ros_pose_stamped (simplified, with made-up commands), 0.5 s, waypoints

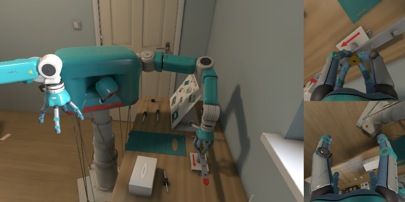R 338 -199 331, -1 0 -100, 20 98 0, 126, tips 0 -73 123, 72 0 123, 0 72 123, -72 0 123. L 474 407 106, 0 0 -100, -94 35 0, 21, tips 0 17 123, 17 0 123, 0 -18 123, -18 0 123. Base. Camera 1049 -148 780, -79 37 -49, 39 92 5
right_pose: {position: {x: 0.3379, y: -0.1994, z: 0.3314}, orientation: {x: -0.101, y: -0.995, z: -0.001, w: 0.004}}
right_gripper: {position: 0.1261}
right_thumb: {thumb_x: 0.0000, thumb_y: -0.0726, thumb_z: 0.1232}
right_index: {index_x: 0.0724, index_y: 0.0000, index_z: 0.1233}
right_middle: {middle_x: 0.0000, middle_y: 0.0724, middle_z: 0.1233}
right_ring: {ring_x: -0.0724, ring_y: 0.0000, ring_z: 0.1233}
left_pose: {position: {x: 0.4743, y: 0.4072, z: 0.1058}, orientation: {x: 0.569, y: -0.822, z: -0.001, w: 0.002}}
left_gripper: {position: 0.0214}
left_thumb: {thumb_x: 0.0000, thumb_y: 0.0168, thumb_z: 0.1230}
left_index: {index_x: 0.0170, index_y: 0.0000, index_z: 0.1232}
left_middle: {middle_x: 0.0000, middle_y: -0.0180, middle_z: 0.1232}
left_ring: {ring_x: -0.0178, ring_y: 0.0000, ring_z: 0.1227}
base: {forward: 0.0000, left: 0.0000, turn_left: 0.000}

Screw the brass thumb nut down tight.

right_pose: {position: {x: 0.3377, y: -0.1992, z: 0.3314}, orientation: {x: -0.101, y: -0.995, z: -0.001, w: 0.004}}
left_pose: {position: {x: 0.4750, y: 0.4075, z: 0.1063}, orientation: {x: 0.835, y: -0.551, z: -0.002, w: 0.001}}
left_gripper: {position: 0.0323}
left_thumb: {thumb_x: 0.0000, thumb_y: 0.0215, thumb_z: 0.1234}
left_index: {index_x: 0.0227, index_y: 0.0000, index_z: 0.1236}
left_middle: {middle_x: 0.0000, middle_y: -0.0228, middle_z: 0.1237}
left_ring: {ring_x: -0.0225, ring_y: 0.0000, ring_z: 0.1231}
